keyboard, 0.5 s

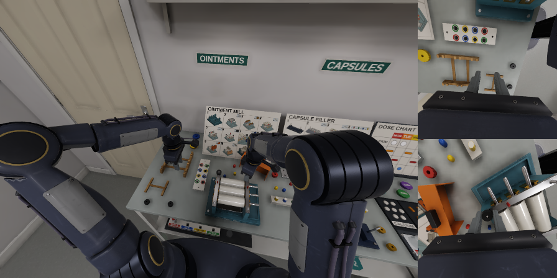R 182 590 363, 0 100 0, -57 0 -82, 24. L -137 532 390, 0 100 0, -18 0 -98, 31. Base. Camera 707, 0 69 72, 100 0 0

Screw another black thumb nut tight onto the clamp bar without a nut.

R> e22 x24
